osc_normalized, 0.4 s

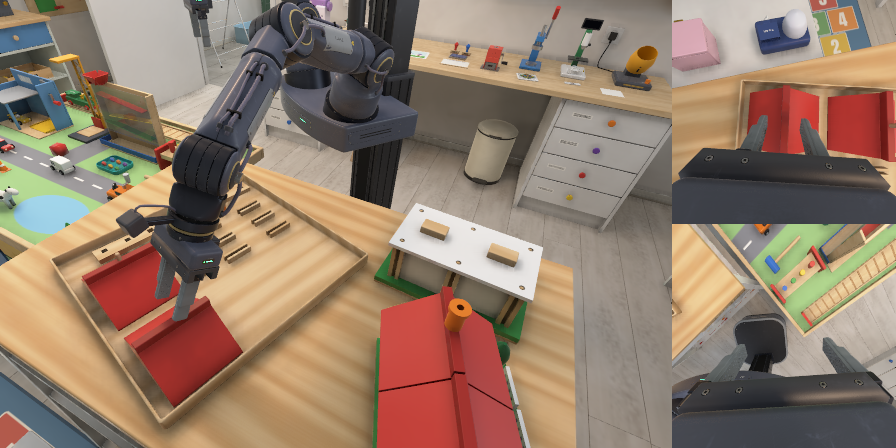R 374 -243 1049, 0 0 -100, 0 -100 0, 110. L 653 594 885, 44 14 -89, 28 -96 -1, 46. Base. Camera 620 1011 1345, -40 -65 -65, -87 49 4

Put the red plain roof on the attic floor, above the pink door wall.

[0.000, 0.000, 0.000, 0.000, 0.000, 0.000, -1.00, 0.050, -0.003, -0.091, -0.006, -0.007, 0.032, 0.16, 0.000, 0.000, 0.000]
